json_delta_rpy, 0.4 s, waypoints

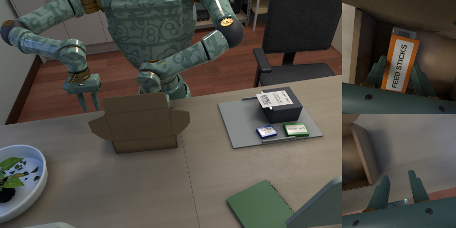R 481 -213 887, 17 1 -99, 8 -100 0, 34. L 517 24 805, 17 0 -99, 7 -100 1, 44. Base. Camera 1153 146 1510, -70 -7 -71, -1 100 -8

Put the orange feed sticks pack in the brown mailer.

{"right": {"position": {"x": -0.1, "y": 0.2, "z": 0.1}}, "left": {"position": {"x": 1.4, "y": 0.0, "z": -16.7}, "rotation": {"roll": -0.1, "pitch": -0.1, "yaw": 0.0}, "grip": 0.37}, "base": {"forward": 0.0, "left": -0.1, "turn_left": 0.0}}
